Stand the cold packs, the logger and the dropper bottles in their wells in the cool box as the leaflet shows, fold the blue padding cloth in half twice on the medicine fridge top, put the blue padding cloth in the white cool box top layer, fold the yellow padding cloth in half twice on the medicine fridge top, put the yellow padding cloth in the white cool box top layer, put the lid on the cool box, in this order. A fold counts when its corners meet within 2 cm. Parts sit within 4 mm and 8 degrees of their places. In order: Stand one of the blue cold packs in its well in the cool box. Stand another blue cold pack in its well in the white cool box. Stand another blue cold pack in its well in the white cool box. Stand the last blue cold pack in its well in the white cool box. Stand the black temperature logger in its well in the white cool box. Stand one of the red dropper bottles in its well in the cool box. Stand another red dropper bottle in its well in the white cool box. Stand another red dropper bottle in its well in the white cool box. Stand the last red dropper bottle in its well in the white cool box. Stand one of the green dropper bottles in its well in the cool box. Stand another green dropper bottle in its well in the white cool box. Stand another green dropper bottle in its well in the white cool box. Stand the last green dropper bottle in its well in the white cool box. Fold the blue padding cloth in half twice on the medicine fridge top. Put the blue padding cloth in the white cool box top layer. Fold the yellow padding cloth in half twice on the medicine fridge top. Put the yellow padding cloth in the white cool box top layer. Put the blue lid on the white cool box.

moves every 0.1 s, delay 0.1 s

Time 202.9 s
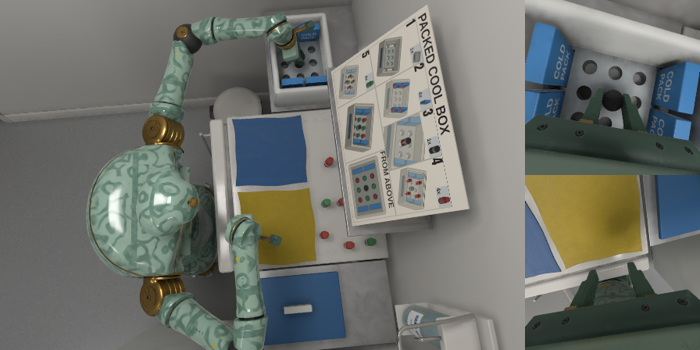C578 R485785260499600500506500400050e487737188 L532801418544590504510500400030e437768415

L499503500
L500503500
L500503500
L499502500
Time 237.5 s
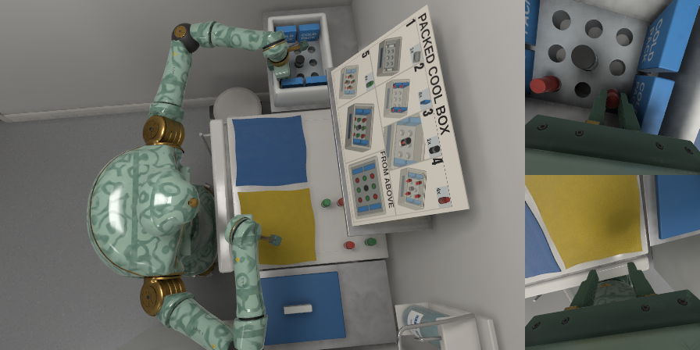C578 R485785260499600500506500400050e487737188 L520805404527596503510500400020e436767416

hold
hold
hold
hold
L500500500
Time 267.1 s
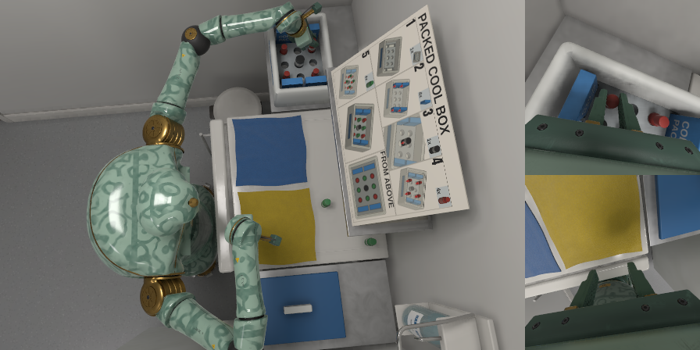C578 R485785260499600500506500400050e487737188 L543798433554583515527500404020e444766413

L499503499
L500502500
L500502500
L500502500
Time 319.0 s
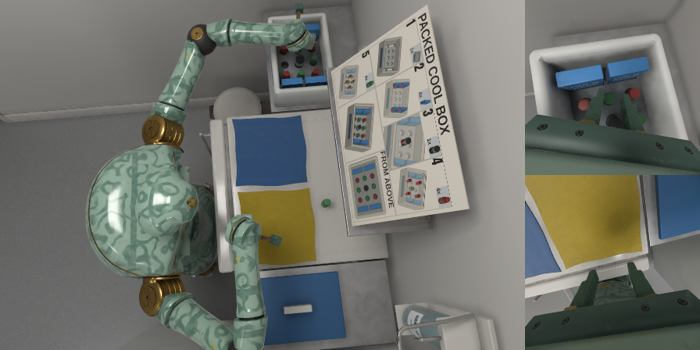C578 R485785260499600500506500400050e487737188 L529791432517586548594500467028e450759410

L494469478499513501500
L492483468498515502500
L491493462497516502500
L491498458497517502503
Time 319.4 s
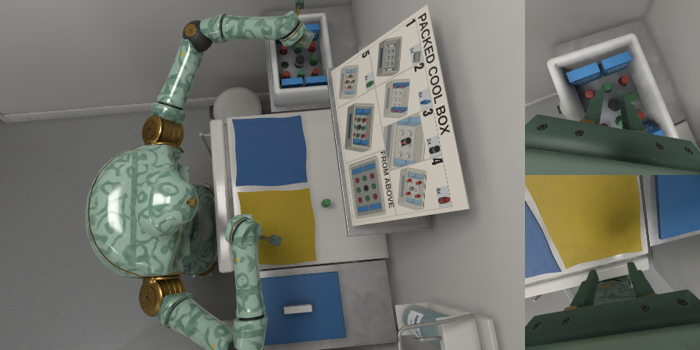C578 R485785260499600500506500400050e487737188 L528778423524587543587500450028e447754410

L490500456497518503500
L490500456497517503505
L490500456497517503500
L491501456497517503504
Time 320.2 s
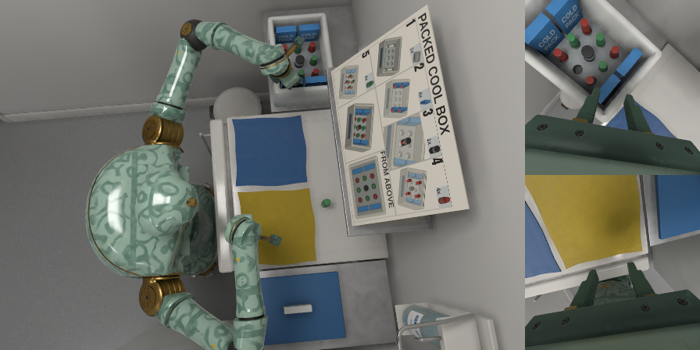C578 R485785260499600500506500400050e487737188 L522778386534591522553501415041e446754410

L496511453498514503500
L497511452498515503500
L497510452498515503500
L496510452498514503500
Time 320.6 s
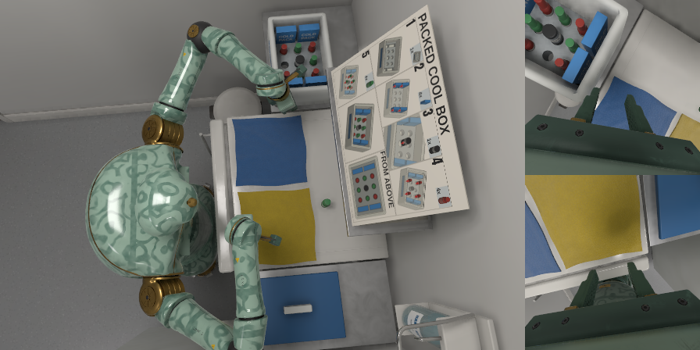C578 R485785260499600500506500400050e487737188 L521782366534593514534501406044e453752407

L497511453499514503500
L499512453499515503500
L501514453498514503500
L504515454499513502500
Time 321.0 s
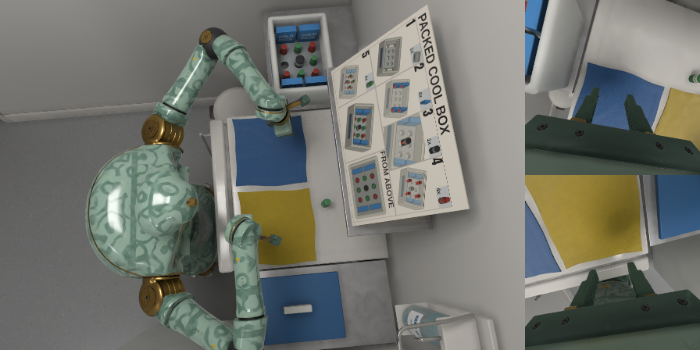C578 R485785260499600500506500400050e487737188 L520787347532595506514502401044e462751400

L506516455499512502500
L508517455499512502500
L509518456499512502500
L509518456500512502500
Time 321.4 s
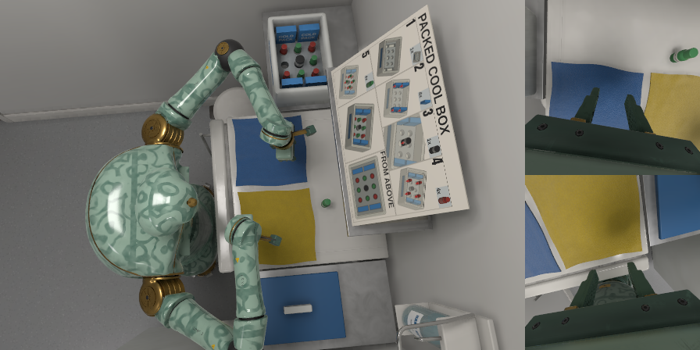C578 R485785260499600500506500400050e487737188 L523792330530595500498501400044e474752391

L509518456500512501500
L510518457499511501500
L514516459499510501500
L519514461499508501500
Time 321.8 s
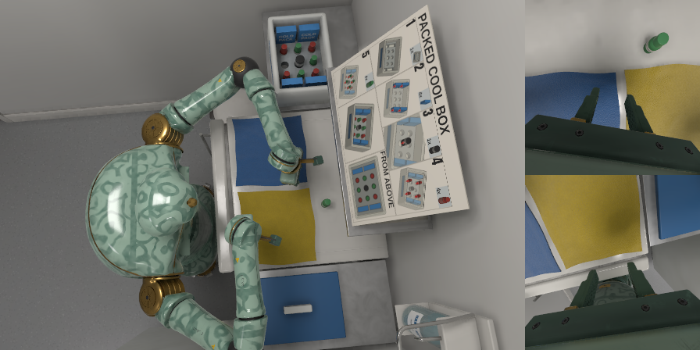C578 R485785260499600500506500400050e487737188 L528801310526596495479501402044e485755378

L523511467
L524508474
L520505482
L513503489
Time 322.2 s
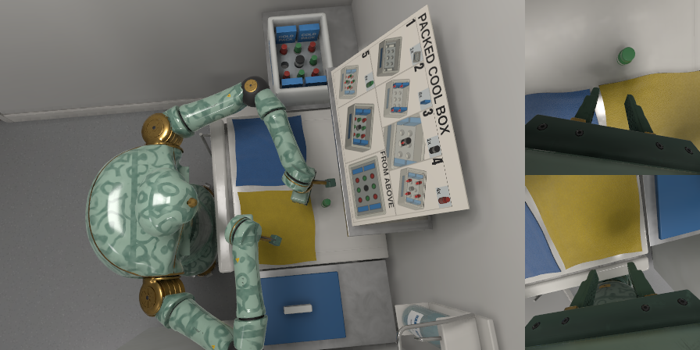C578 R485785260499600500506500400050e487737188 L536805298525597493472501404044e492757364

L507502495
L502501498
hold
hold
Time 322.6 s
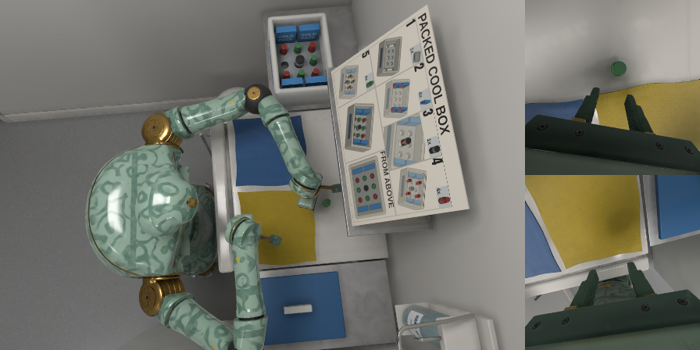C578 R485785260499600500506500400050e487737188 L541807294525597493472500404044e493758360

L503500499
L507501498
L511502496
L513502495
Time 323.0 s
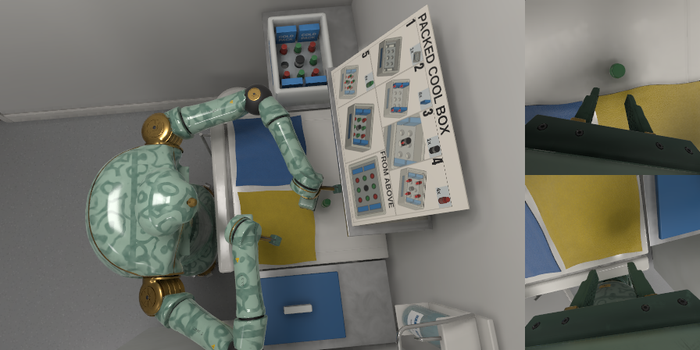C578 R485785260499600500506500400050e487737188 L543807293525597493472500404044e493758359

L514503495
L515503495
L514502496
L511502496
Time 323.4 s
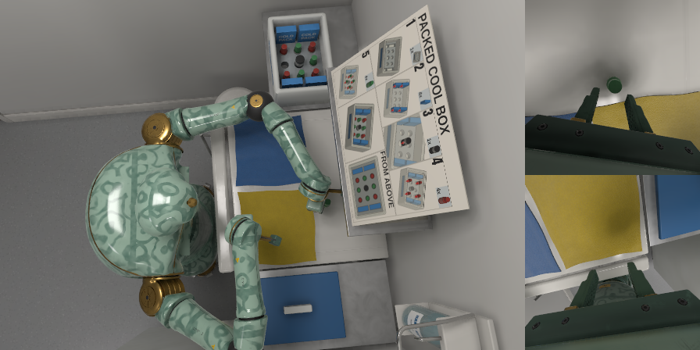C578 R485785260499600500506500400050e487737188 L549808291525597493472500404044e495760355

L508501497
L505500498
L502500499
L500500500500501500500
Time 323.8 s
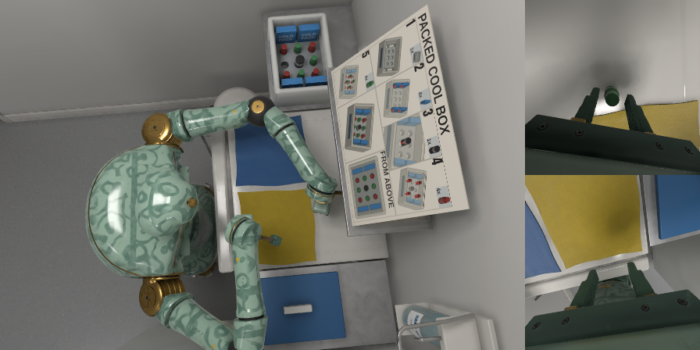C578 R485785260499600500506500400050e487737188 L553809290525597493472500404044e496760351

hold
hold
L499499500500500499460
L499499500500500499460
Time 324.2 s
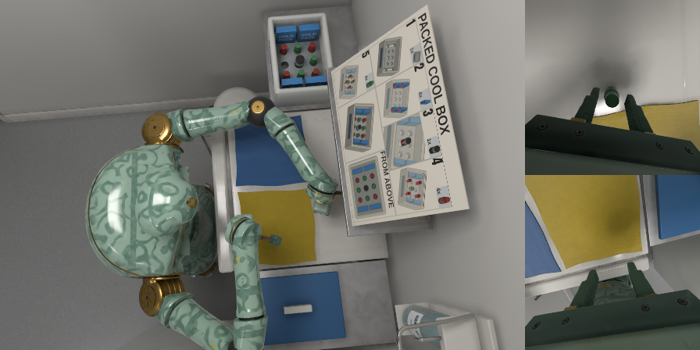C578 R485785260499600500506500400050e487737188 L553809290525597493471500404044e496760351

L500499500500500500471
hold
hold
hold
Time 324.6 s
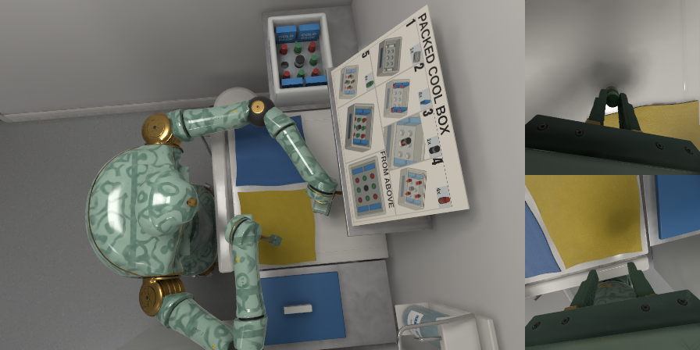C578 R485785260499600500506500400050e487737188 L553809290525597493471500404020e496760351

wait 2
L492493503
L483488506
L473485512
L467485518
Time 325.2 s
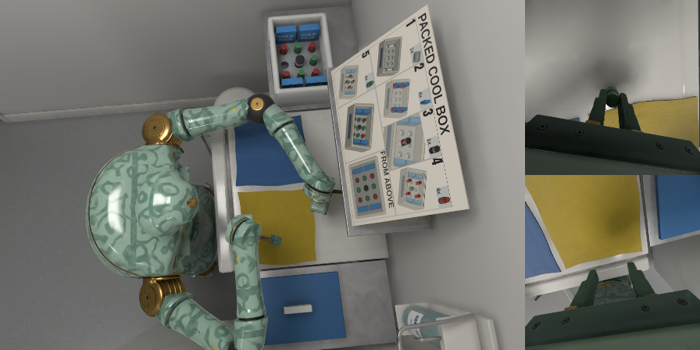C578 R485785260499600500506500400050e487737188 L550807291525596493471500404020e495759354

L466483523500499501500
L469481526500497501500
L474479528500495501500
L478476530500493501500
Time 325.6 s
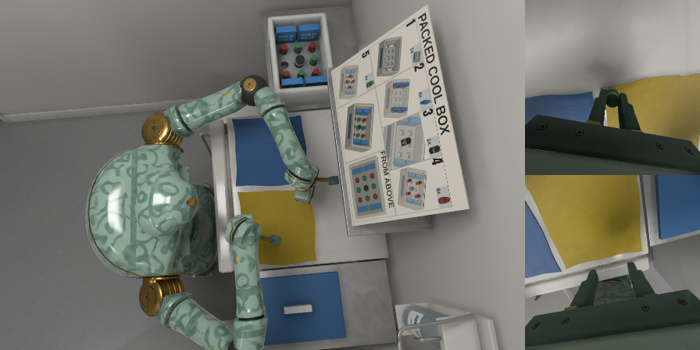C578 R485785260499600500506500400050e487737188 L538801298526596492472500404020e490754367

L480475532500492501500
L481475533500491501500
L483475533501491501500
L484476534501492501500
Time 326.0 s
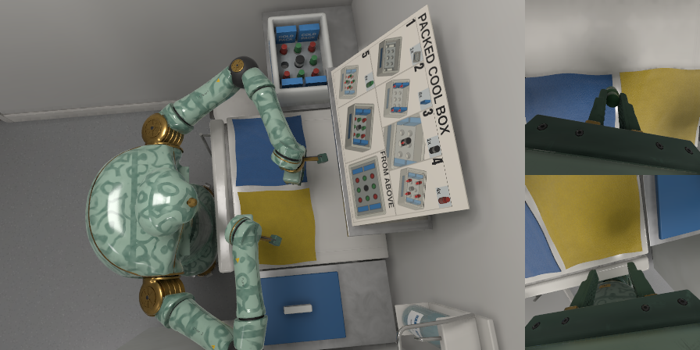C578 R485785260499600500506500400050e487737188 L528790312526596495483499401020e482749379

L485478535500493501500
L487479537500493500500
L490481539501493500500
L491482540501494500500
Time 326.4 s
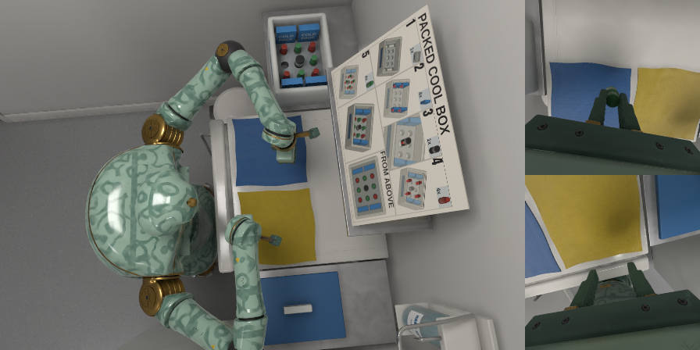C578 R485785260499600500506500400050e487737188 L522781327526596498494499400020e473745389

L492483541500494501500
L492484541500494501500
L493484541501494500500
L494485541501494500500
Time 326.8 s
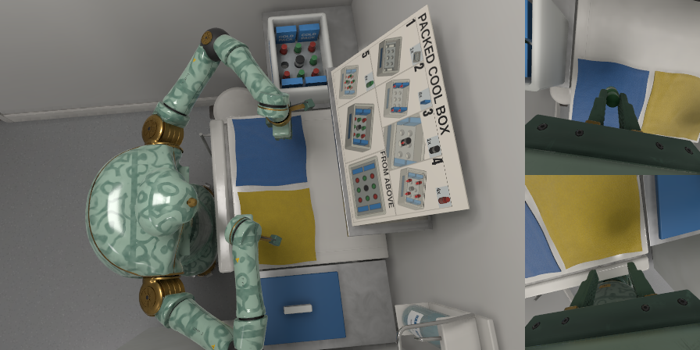C578 R485785260499600500506500400050e487737188 L518774344526597500503499400020e462744398

L496487542
L499490543500497500500
L501493544
L503496544
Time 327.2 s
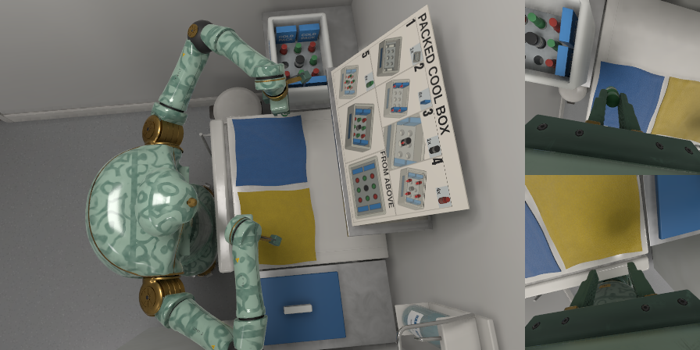C578 R485785260499600500506500400050e487737188 L516769361526596502509499400020e452745404

L504497543
L505498543
L506498544
L506499544
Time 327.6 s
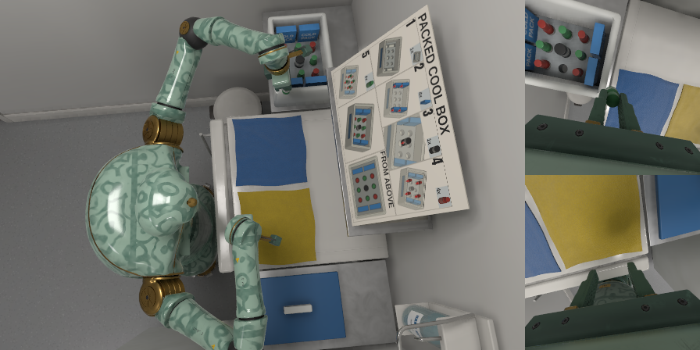C578 R485785260499600500506500400050e487737188 L517768377526597502510499400020e446748408

L507500543
L508501543
L509502543
L510502542
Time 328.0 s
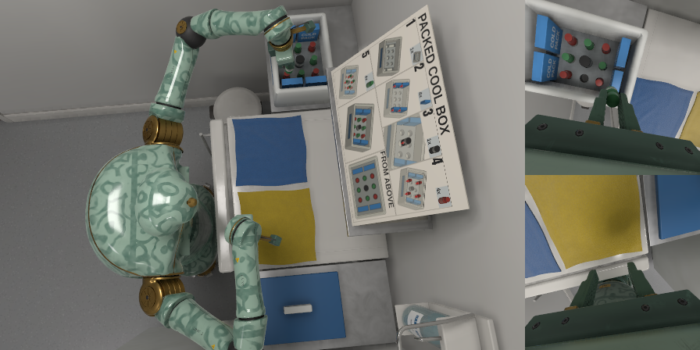C578 R485785260499600500506500400050e487737188 L520769398526597502510500400020e444750409

L508506540
L506512537
L500520525
L494525510
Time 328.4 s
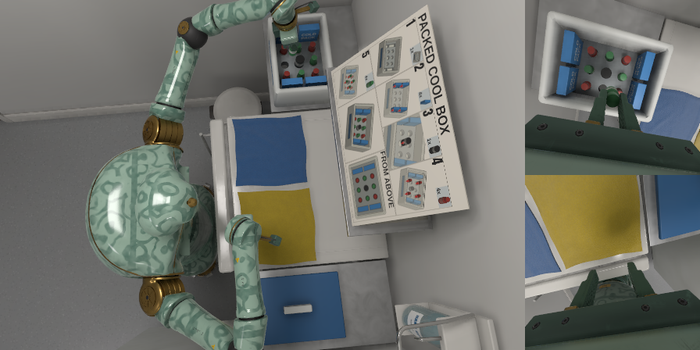C578 R485785260499600500506500400050e487737188 L523772415526597502510500400020e445751409

L492522501
L494516500
L496514500
L496516499
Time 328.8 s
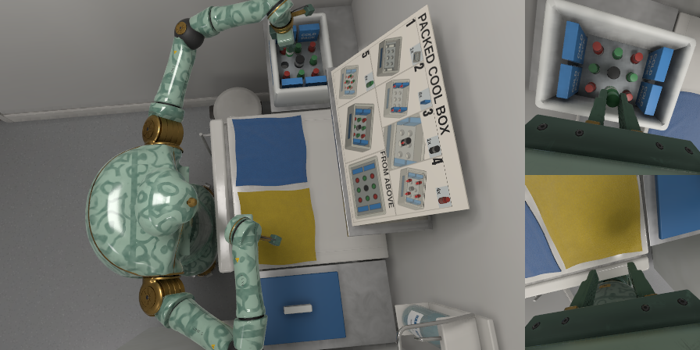C578 R485785260499600500506500400050e487737188 L521780417526597503510501400020e441757413

L496517499
L496517500
L497516500
L496517499
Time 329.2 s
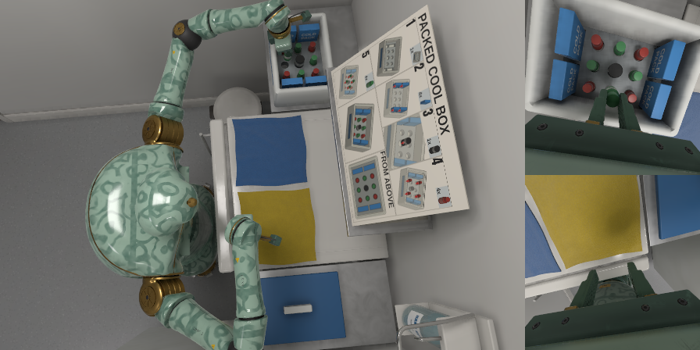C578 R485785260499600500506500400050e487737188 L519787417526597503510501400020e438761414

L496516499
L496515500
L498509500
hold
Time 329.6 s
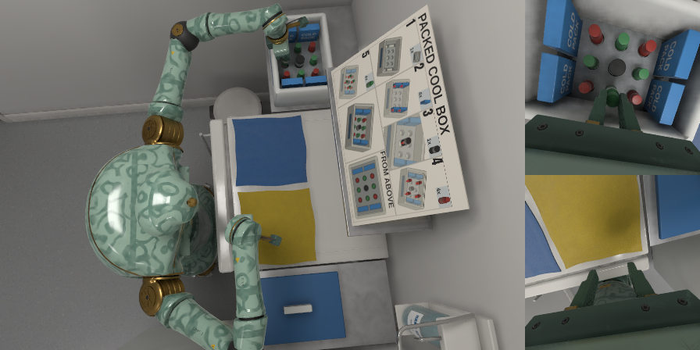C578 R485785260499600500506500400050e487737188 L518794417526597503510500400020e435764415

hold
hold
L500500500
L500501500
hold
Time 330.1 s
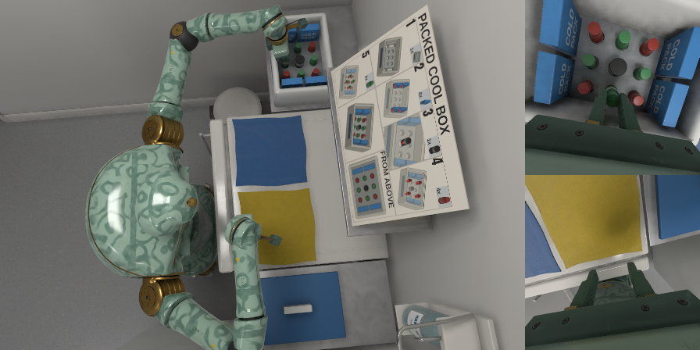C578 R485785260499600500506500400050e487737188 L518796417526597503510500400020e435764415

L499501499
L499502499
L499502500
L500502500
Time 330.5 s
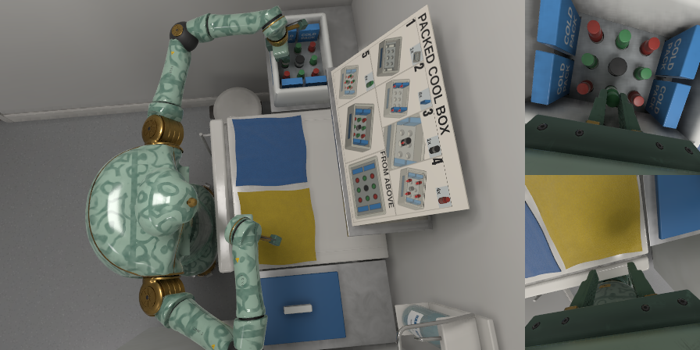C578 R485785260499600500506500400050e487737188 L518797417526597503510500400020e435765415

L500503500
L499503500
L499503500
L499503500
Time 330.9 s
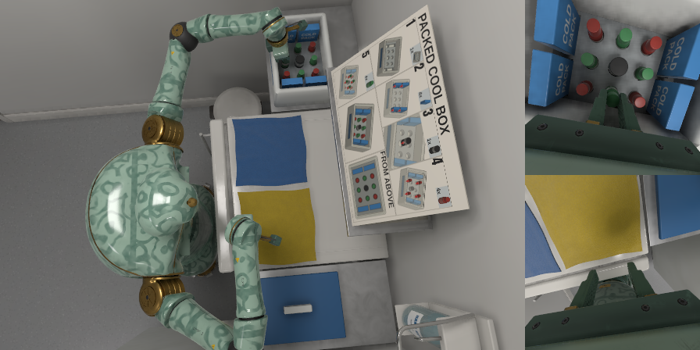C578 R485785260499600500506500400050e487737188 L518798417526597503510500400020e435765416

L500503500
L500502500
L499502500
L499503499
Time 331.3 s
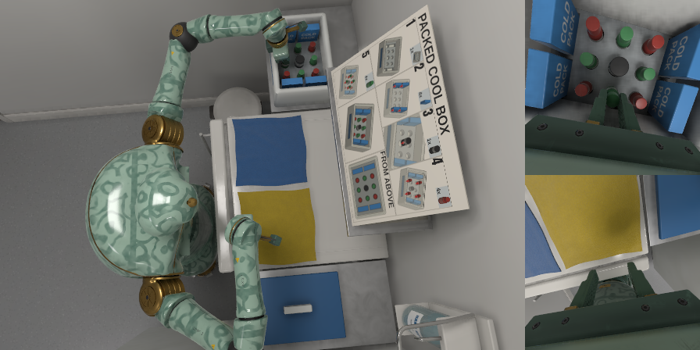C578 R485785260499600500506500400050e487737188 L518800417526597503510500400020e435766416

L499503500
L500503500
L499503500
L499503500
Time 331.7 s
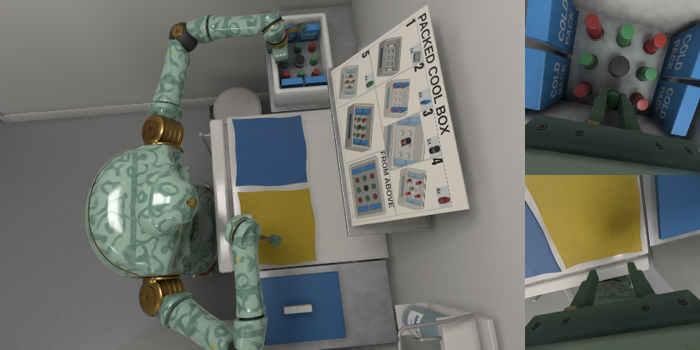C578 R485785260499600500506500400050e487737188 L518802417526597503510500400020e434766416

L499503500
L500503500
L500502500
L499502500
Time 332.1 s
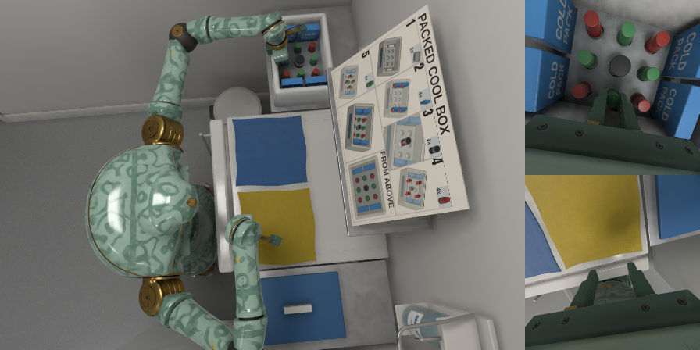C578 R485785260499600500506500400050e487737188 L518803417526597503510500400020e434767416

L499503499
L499503499
L500503500
L500503500
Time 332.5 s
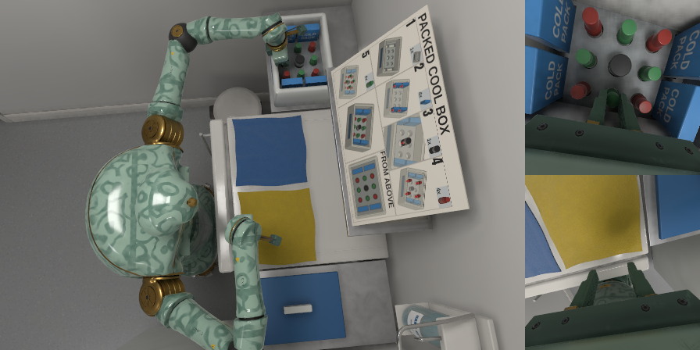C578 R485785260499600500506500400050e487737188 L518805417526597503510500400020e434767416

L499503500
L499502500
L499499500
hold
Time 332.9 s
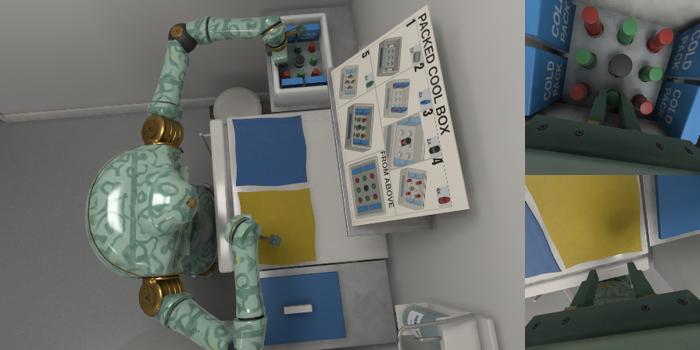C578 R485785260499600500506500400050e487737188 L518805417527596503510500400020e433768416

hold
hold
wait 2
L500500499500500500510
L500500499500500500508
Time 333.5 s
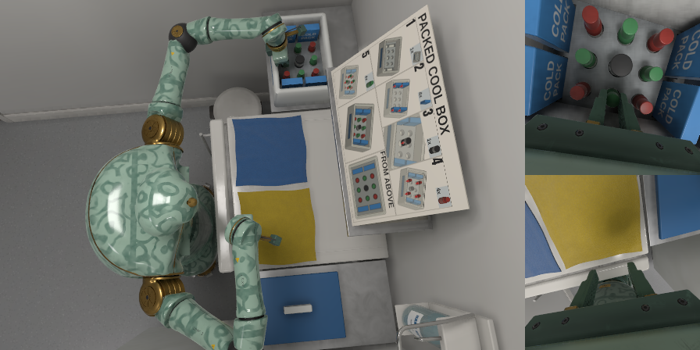C578 R485785260499600500506500400050e487737188 L518805417526597503510500400020e433768416

hold
L499499500
hold
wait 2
R502501502500503500500 L500489500
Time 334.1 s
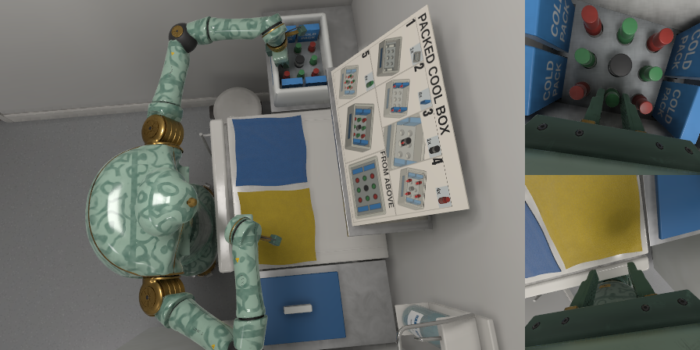C578 R485785260499600500506500400050e487737188 L518805417526597503510500400028e434768416

R505502504500507500500 L499477500
R507504507500511500500 L499465500
R509505509500513500503 L499457499
R510506509500514499500 L499455496
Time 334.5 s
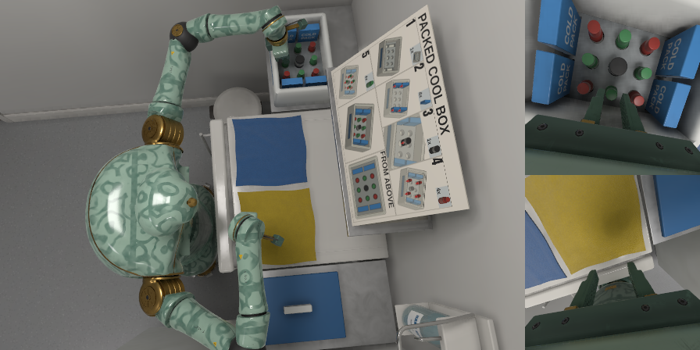C578 R487787263499600500494500400051e488737190 L518795417526597503510500400028e435765416

R510506509500514499500 L498459492500497500500
R510506509500514500500 L497473486499491502500
R511505510500515500500 L496487480499486503504
R511506510501515500500 L495497476499484504500
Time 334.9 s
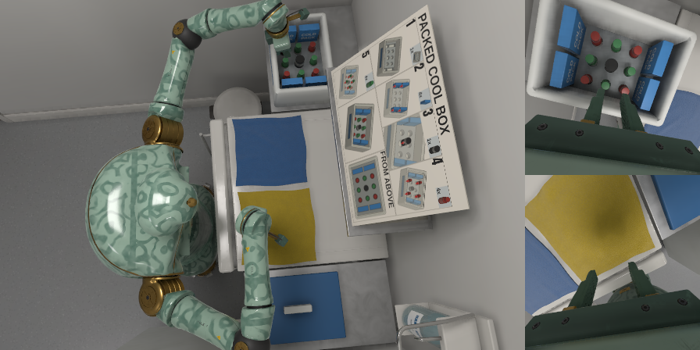C578 R492789267499600499474499404053e491739194 L517781413524597504518499402029e439759414

R510506510501514499504 L494499473498483503503
R510506509500514499500 L494500472498483503500
R511505509500515499500 L494500472498483504504
R511505510500515500500 L494500472498483504500
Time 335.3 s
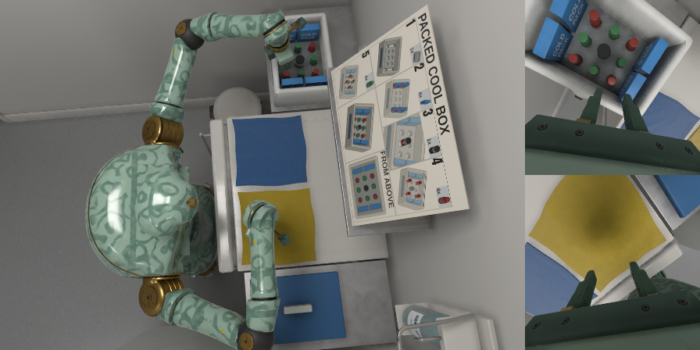C578 R496792271499600500453499412057e493740198 L515780401519598507542498409039e441757412

R510506510500514500500 L494500472498483503503
R510506510500514499500 L495501472498483503500
R510505509501514499504 L495502472498483504504
R510505509501514500500 L495503472498483504500e512493493
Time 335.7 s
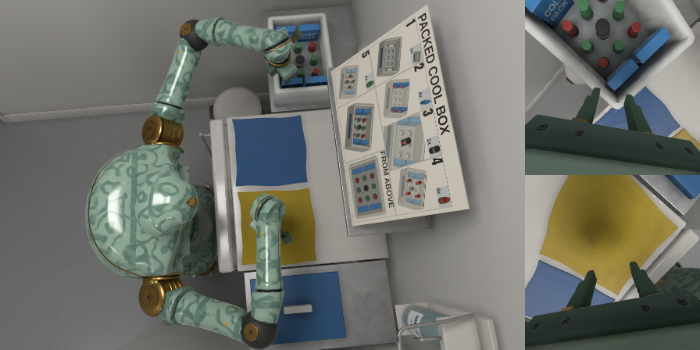C578 R501794275499600500436499424059e495742203 L514781389512599508563499423046e445755411

R511506509500515500500 L496504472498483503503
R511506510500515499500 L496507469498483502500
R510506510500514499500 L497511466498483502504
R510506510500514499500 L498513465498483501500
